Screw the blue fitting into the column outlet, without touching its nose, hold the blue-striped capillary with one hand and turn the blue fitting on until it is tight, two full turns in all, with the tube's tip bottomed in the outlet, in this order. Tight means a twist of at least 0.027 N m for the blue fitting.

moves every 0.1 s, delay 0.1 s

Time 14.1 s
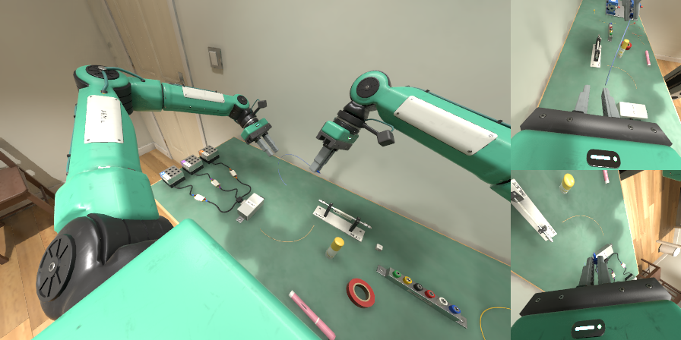C543 R541588339463589474432454443008e607552276 L519597378562558448435501424024e410535357

R508558514497484500500e473528518
R514555518e482528510
R518549518e486525507
R518541516e485520508
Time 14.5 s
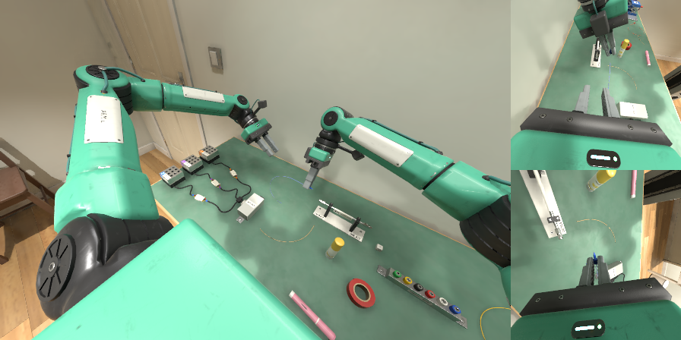C543 R544612346469587462444451433008e599564281 L519597378562558448435501424024e410535357

R515531513
R510521509
R506510504
hold
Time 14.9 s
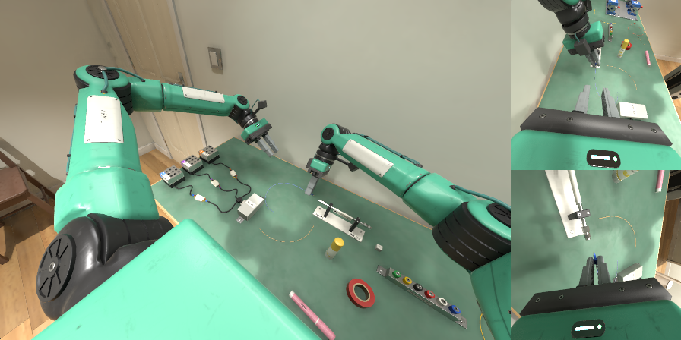C543 R550624351469588463444452433008e595568282 L519597378562558448435501424024e410535357

hold
hold
hold
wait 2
L499498499500499500500
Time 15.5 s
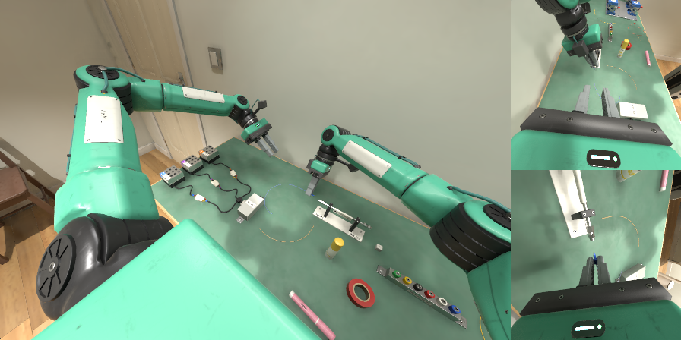C543 R550624351469588463443452433008e595568282 L519597378562558448435501424024e410535357

L496497501
L493497503501498500500
L490496504501498501500
L487495505501498501500e493497495
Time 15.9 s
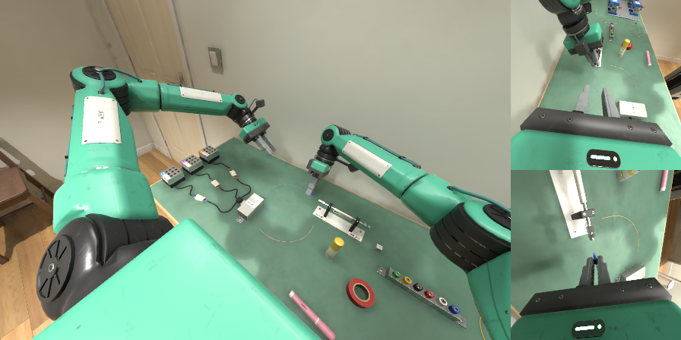C543 R550624351469588463443452433008e595568282 L516596379563559450437501422024e407536355

L485493507502497501500e492496494
L483493508502496501500e490498493
L480493509502496501500e487500492
L478493509501496501500e485503491
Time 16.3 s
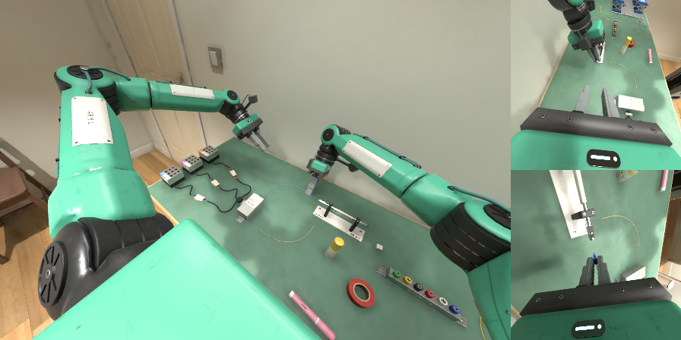C543 R550624351469588463443452433008e595568282 L509593384565561454441503419024e402535352

L477493508501496501500e485502490
L475494508501495501500e484503489
L475494508501495500500e483506489
L475496507501495500500e483508489
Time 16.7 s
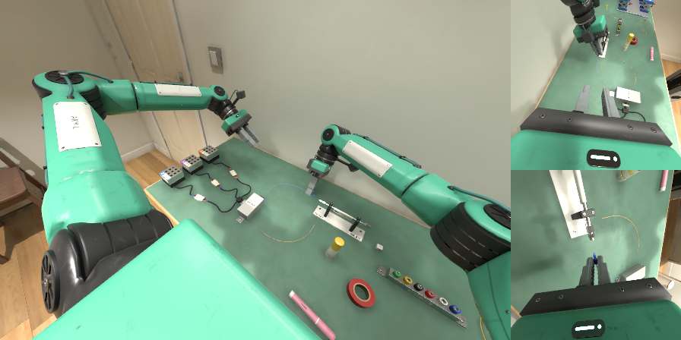C543 R550624351469588463443452433008e595568282 L499591388568562460447503415024e394537347

L475498506500495500500e484509489
L477499504500495500500e484513489
L478500503499495499500e485516490
L481502501499496499500e487517491
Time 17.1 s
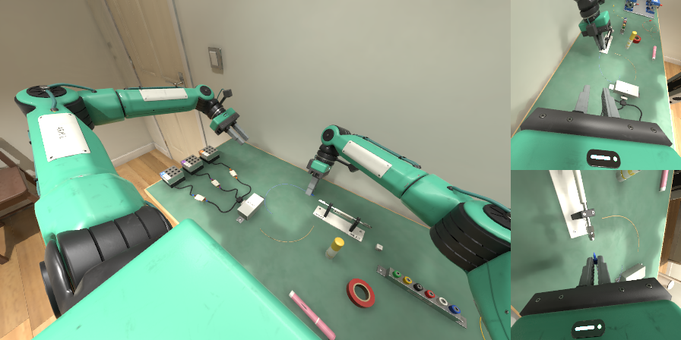C543 R550624351469588463443452433008e595568282 L488591391571561465454503411024e386544341

L484504500498497499500e489518492
L487505498498497499500e491518493
L491506497498498498500e493521495
Re496501502 L495506495498499498500e495524497
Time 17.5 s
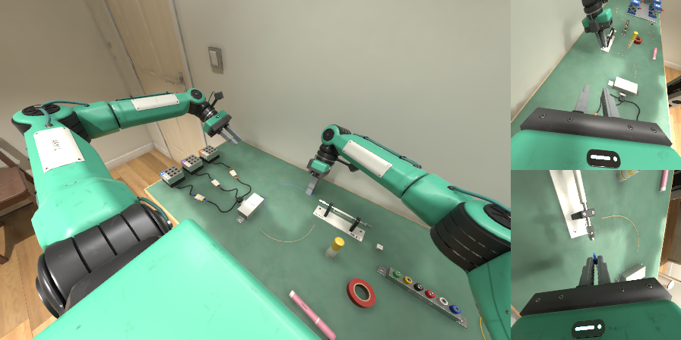C543 R550624351469588463443452433008e595568282 L483593392574558467458502409024e382553338

Re496500502 L499508493497500498500e498526499
L503508492e501527502
L507509492498502499500e504530504
L512506492498503498500
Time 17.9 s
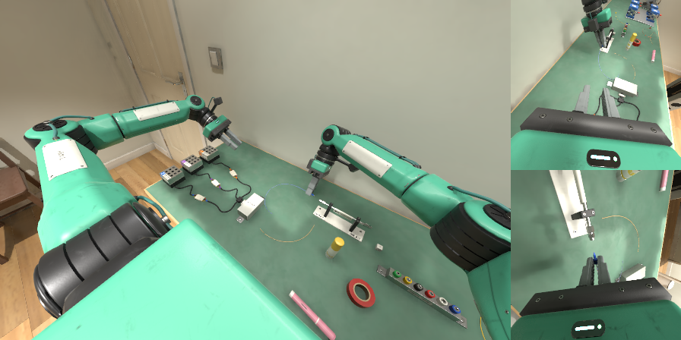C543 R550624351469588463443452433008e595568282 L483597390575555465458500409024e381562338

L517505491498503498500e511533508
L519506491498504499500e513530509
L521503491499504499500e515524511
L523501491500505499500e518522513
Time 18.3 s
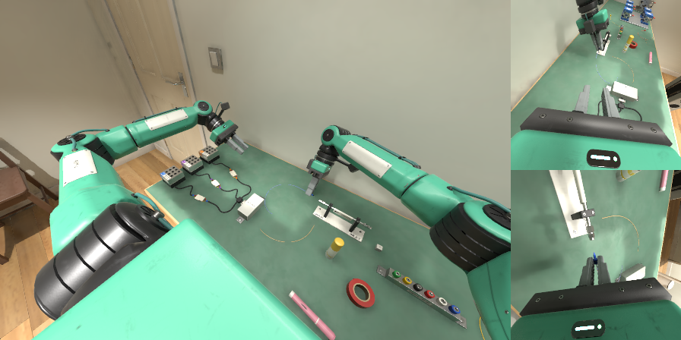C543 R550624351469588463443452433008e595568282 L491600387575553459453498412024e386573342

L524500491500505500500e518517513
L524498491501505500500e520515514
L523497491501505501500e520512514
L523497491501506501500e520511513
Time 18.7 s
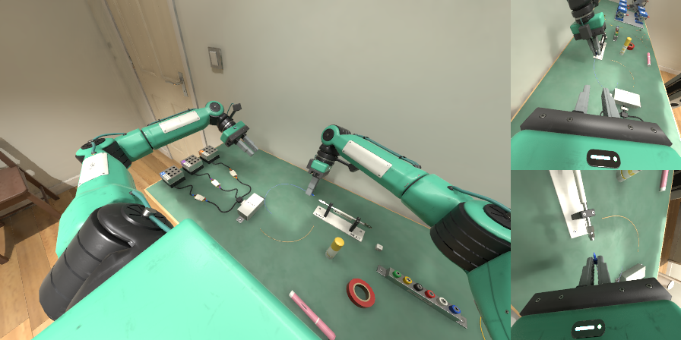C543 R550624351469588463443452433008e595568282 L501600384571553454447498415024e393578347

L522496491502505501500e520509513
L520495491502505501500e519507512
L518495491502504501500e517504511
L517495493502504501500e516502510
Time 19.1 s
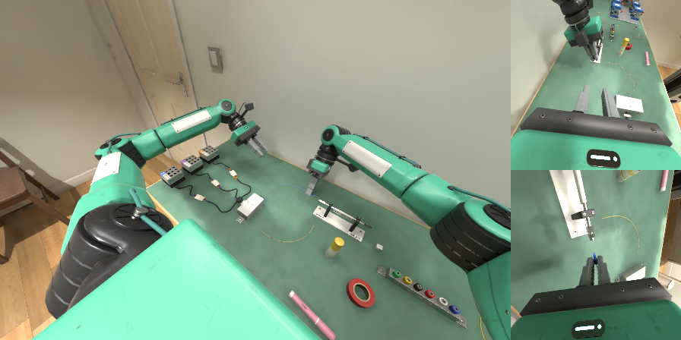C543 R550624351469588463443452433008e595568282 L509599381567555450441499419024e400581352

L515495494502503501500e515502509
L512495494502503501500e513501508
L509496495e510501506
L507497496501502500500e508499505
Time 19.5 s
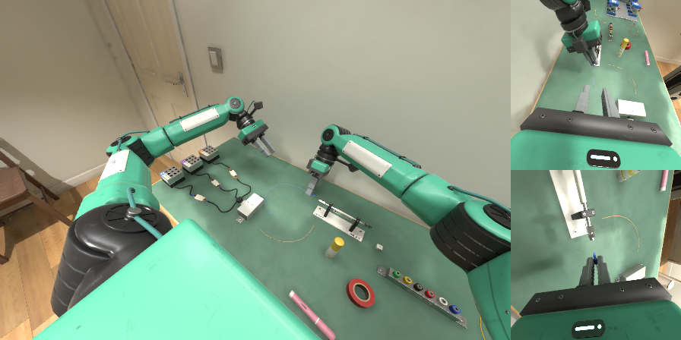C543 R550624351469588463443452433008e595568282 L514598379564557449438500422024e405581355

L505497497e508502504
L503498497e504501502
Le502501501
hold
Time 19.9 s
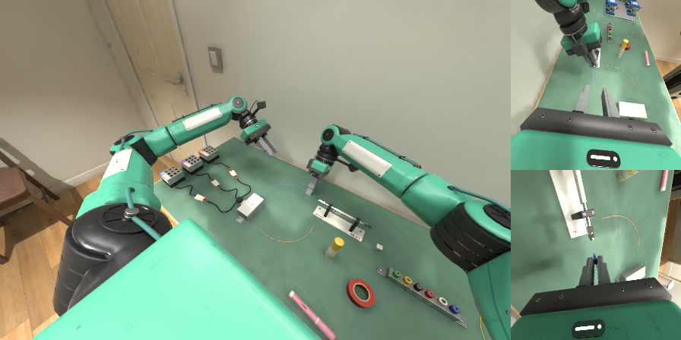C543 R550624351469588463443452433008e595568282 L516597379564557448437500423024e406580355

hold
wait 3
L500498497
hold
L500498498
